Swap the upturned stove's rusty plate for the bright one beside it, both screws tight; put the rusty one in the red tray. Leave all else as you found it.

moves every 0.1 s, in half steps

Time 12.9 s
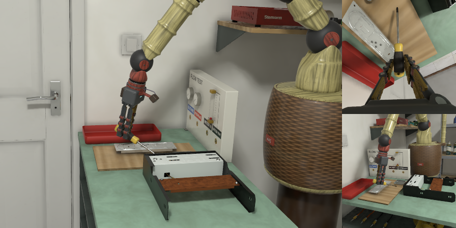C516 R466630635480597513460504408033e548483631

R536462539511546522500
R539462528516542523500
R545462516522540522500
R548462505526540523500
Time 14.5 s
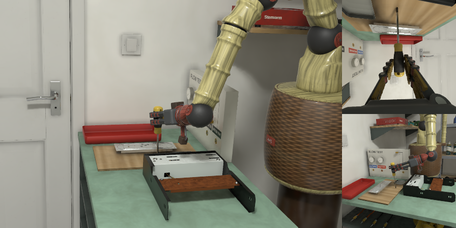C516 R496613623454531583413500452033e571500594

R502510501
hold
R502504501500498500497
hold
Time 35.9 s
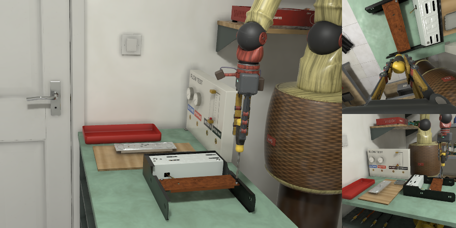C516 R559599555500600500488500599031e604447601

R503504503499386502500
R503504503499428502500
R501504504498472500500
Re508524508
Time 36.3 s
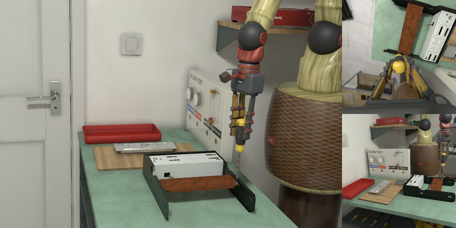C516 R559599555500600500448500586031e605447601

hold
R503504503499498502500
hold
Re502516501
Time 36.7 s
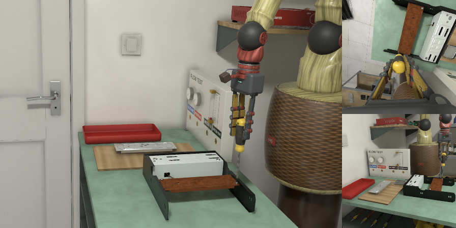C516 R559599555500600500448500585031e605448602

hold
hold
R503494503
R503484503500508502500
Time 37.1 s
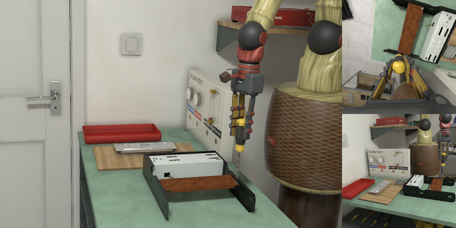C516 R559599555499600499448500586031e606449603

R502482501500548500500
R503488503500592500500
R501496504500614500500
R500496502500618500500
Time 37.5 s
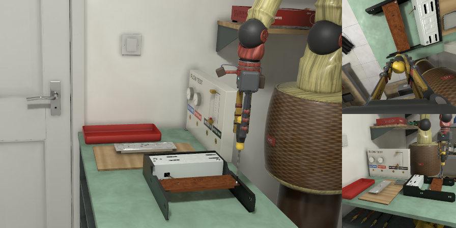C516 R560598555499600500511500599031e607448604

R500496502500620500500
R500496502500620502500
R502496501500620502500
R503496503500618500500
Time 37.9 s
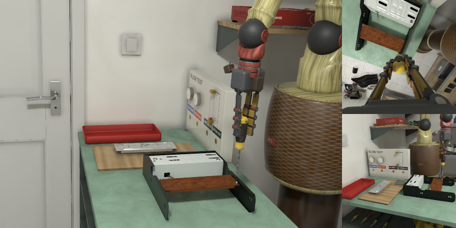C516 R560598555499600501583500555031e607448603

R501496504500618500500
R501498504500620500500
R500498502500620500500
R500496502500620500500
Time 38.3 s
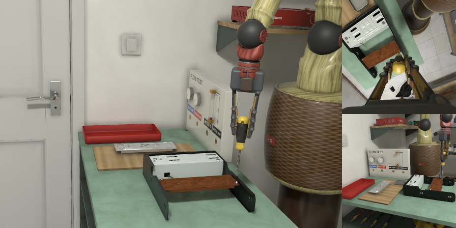C516 R559598555500600501596500472031e606448603

R501496504500620500500
R503496503500620500500
R503496503500620500500
R501496504500620502500
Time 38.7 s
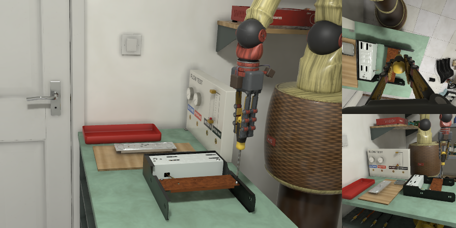C516 R559598555501600501540500408031e606448603

R501498504500618502500
R503496503500618500500
R503496503498620500500
R501496504498620500500
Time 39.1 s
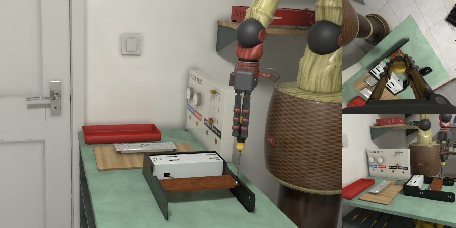C516 R559598555501600500455500411031e606448603

R503496503500620500500
R503498503500612500500
R502508501500570502500
R500516502500518500500
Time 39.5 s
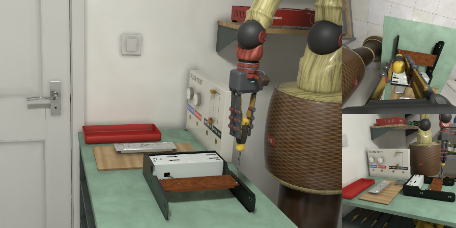C516 R559599555500600499411500454031e606448603

R500512502500456500500
R501506504500408500500
R503504503498384500500
R503504503500378500500
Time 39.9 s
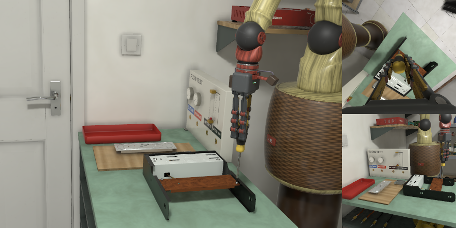C516 R559599555501600499456500410031e605448602

R503504503500378500500
R503506503500378500500
R501504504500378500500
R501504504500378502500
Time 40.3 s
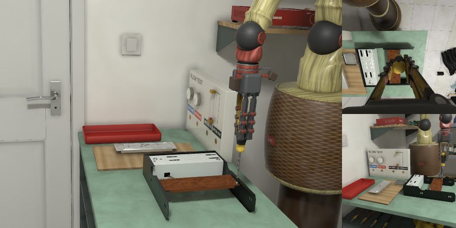C516 R559599555501600500541500409031e605449602

R501504504500380502500
R501506504500380502500
R501504504500378502500
R501504504500378502500
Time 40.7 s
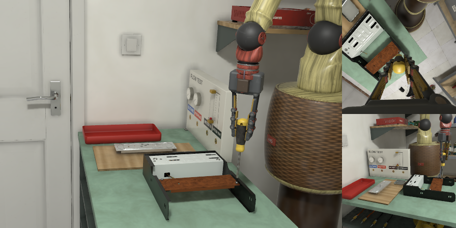C516 R559599555501600501596499473031e605449602

R501506504499378502500
R501506504499378502500
R503506503499378502500
R503506503499378502500
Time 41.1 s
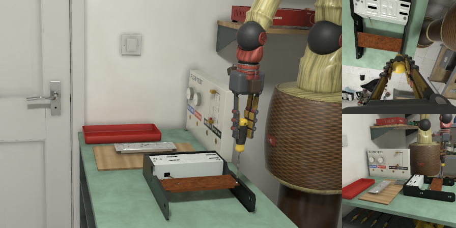C516 R559599555501600501583499556031e605448602

R503506503499378502500
R501506504499378502500
R501504504499380502500
R501504504499380502500
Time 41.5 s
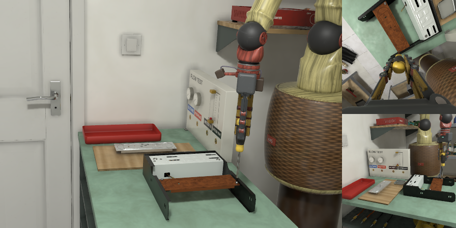C516 R559599555500600501511499599031e605448602

R501504504499378502500
R501504504498386500500
R501504504498426500500
hold
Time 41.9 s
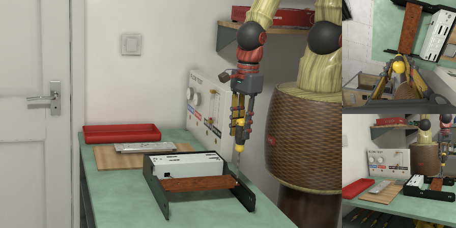C516 R559599555500600500449500586031e605448602

R503506503499494502500
hold
R503504503
R503494503
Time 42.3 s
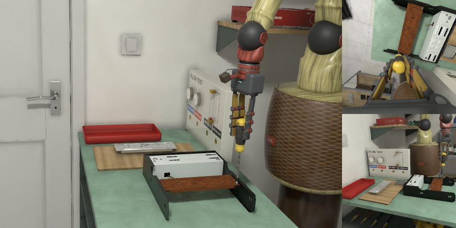C516 R559599555500600500448500585031e605448602

R503484503498508500500
R503484503498548500500
R503488503500592500500
R503494505500614500500
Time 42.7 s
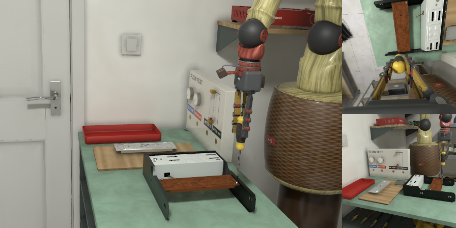C516 R560598555500600500490500599031e606447603

R500496502500618502500
R500496502500620502500
R500496502500620500500
R500496502500618500500
